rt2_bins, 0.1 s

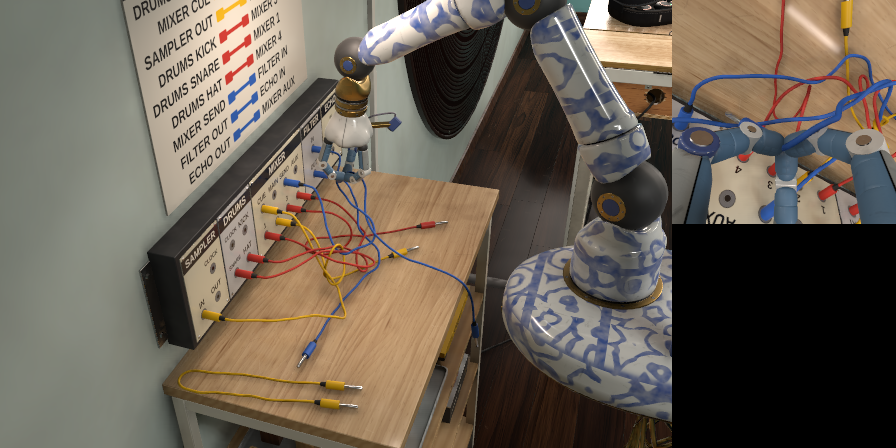R 573 -79 158, 12 1 -99, -10 99 -1, 0, tips 0 -8 133, 6 5 133, -5 5 133. Base. Camera 90 1079 896, 33 -76 -56, -93 -37 -5

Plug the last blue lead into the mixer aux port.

0 127 128 130 127 127 130 255 128 128 128 128 128 128 128 128 128 128 128 128
